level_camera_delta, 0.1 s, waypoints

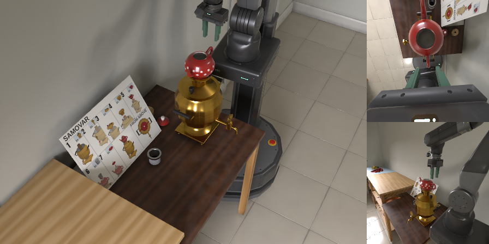R 105 961 1361, -1 100 -1, -84 0 54, 40. Camera 1429, 0 73 69, 100 0 0

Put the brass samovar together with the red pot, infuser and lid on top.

R495500495501499500540
